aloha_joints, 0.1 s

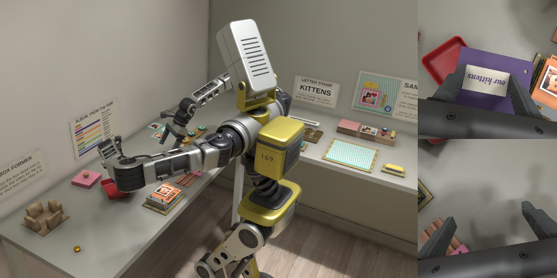R joints 96 28 -109 105 -98 44 16, 453 13 102, 22 45 -87, 90 -43 1, 99. L joints 97 71 -111 103 -68 54 -48, 449 268 102, 17 -47 -87, -94 -35 0, 64. Torso joints 392. Base. Camera -529 1112 1007, 49 -71 -50, -81 -58 3
[1.694, 1.233, -1.930, 1.798, -1.195, 0.934, -0.829, 0.58, 1.668, 0.482, -1.896, 1.825, -1.706, 0.771, 0.279, 0.90, 0.392, 0.000, 0.000, 0.000]

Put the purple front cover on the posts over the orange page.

[1.672, 1.207, -1.904, 1.782, -1.138, 1.000, -0.994, 0.56, 1.668, 0.482, -1.896, 1.826, -1.706, 0.771, 0.279, 0.90, 0.392, 0.000, 0.000, 0.000]
